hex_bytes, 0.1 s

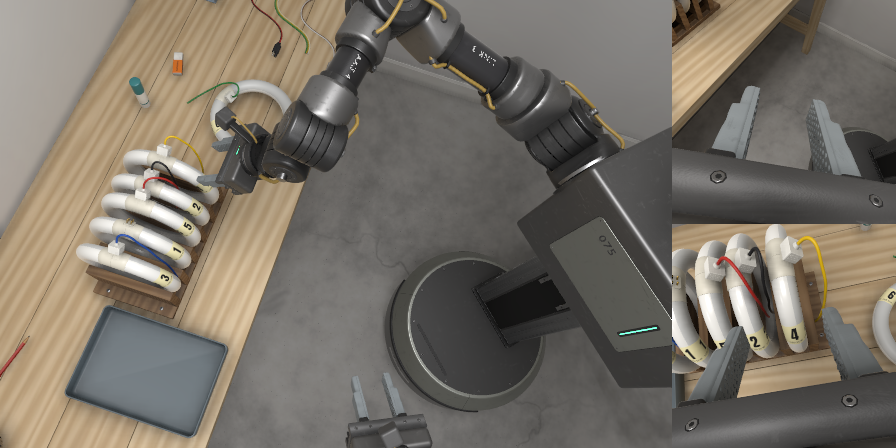R -145 860 393, -67 71 21, 30 0 95, 60. L 131 832 15, -14 56 82, 99 9 11, 39. Camera 1141, 9 95 31, 100 -9 0

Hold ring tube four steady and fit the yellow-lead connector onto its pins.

7F27F87C2800800800745800800800800800800A4A
